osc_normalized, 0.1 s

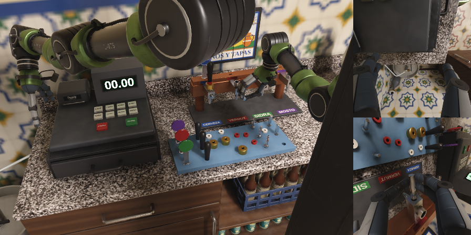R 606 -125 1056, 2 64 -77, -1 77 64, 8, tips 0 -13 145, 12 13 147, -12 13 146. L 580 627 1149, 0 0 -100, -99 12 0, 126, tips 0 75 145, 12 -74 147, -12 -74 147. Base. Camera -289 327 1687, 79 -15 -60, -21 -98 -4

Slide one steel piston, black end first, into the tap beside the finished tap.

[0.039, 0.000, 0.000, 0.000, 0.000, 0.000, 1.00, 0.000, 0.000, 0.000, 0.000, 0.000, 0.000, 0.000, 0.000, 0.000, 0.000, 0.000, 0.000, 0.000, 0.000, 0.000, -1.00, 0.000, 0.000, 0.000, 0.000, 0.000, 0.000, 0.000, 0.000, 0.000, 0.000, 0.000, 0.000]
